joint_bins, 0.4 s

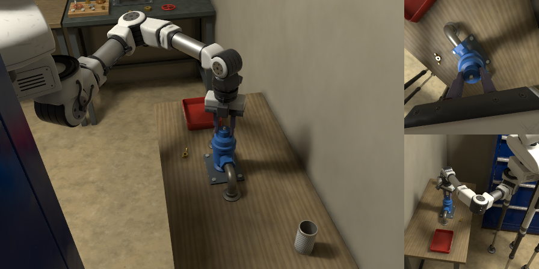R joints -40 99 86 116 80 89 58, 651 -143 961, 0 0 -100, 71 -71 0, 36. Torso joints 643. Base. Camera 146 -868 1662, 39 67 -63, 86 -52 -1

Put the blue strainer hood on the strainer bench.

128 144 104 119 103 145 131 59 128 128 128 128
